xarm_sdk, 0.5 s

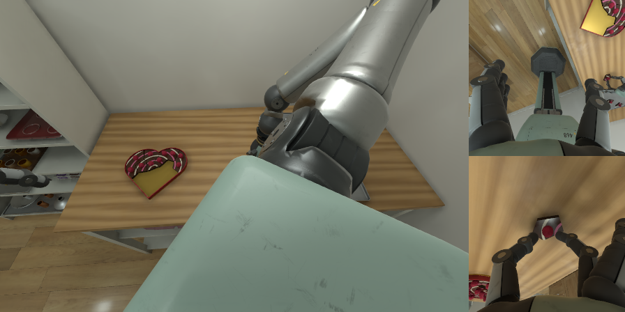R 201 -446 842, 3 12 -99, -94 33 1, 28, tips 0 -23 145, 23 102 129, 0 22 147, -23 102 130. L 408 48 1225, 0 0 -100, 0 -100 0, 126, tips 0 76 145, 23 -74 147, 0 -74 147, -23 -74 147. Base. Head -60 54. Camera 89 -65 1464, 29 -50 -81, -87 -50 0
right.set_servo_cartesian([200.7, -446.1, 841.6, 179.4, 7.0, -109.5])
right.set_gripper_position(188)
right.move_thumb(0.0, -23.5, 145.1)
right.move_index(23.0, 101.9, 129.3)
right.move_middle(0.0, 22.1, 146.9)
right.move_ring(-23.0, 102.3, 129.5)
left.set_servo_cartesian([408.0, 48.0, 1225.3, -179.9, 0.2, 0.0])
left.set_gripper_position(850)
left.move_thumb(0.0, 75.7, 144.9)
left.move_index(23.0, -74.0, 146.6)
left.move_middle(0.0, -74.0, 146.6)
left.move_ring(-23.0, -74.0, 146.6)
base.move(0.0, 0.0, 0.0)
head.move(-60.1, 54.4)

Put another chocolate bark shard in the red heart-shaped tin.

right.set_servo_cartesian([200.6, -446.2, 827.8, 179.4, 7.0, -109.5])
right.set_gripper_position(10)
right.move_thumb(0.0, -14.6, 145.1)
right.move_index(23.0, 102.2, 129.0)
right.move_middle(0.0, 12.0, 146.9)
right.move_ring(-23.0, 102.7, 129.4)
left.set_servo_cartesian([408.0, 47.9, 1225.3, -180.0, 0.2, 0.0])
head.move(-60.0, 54.4)
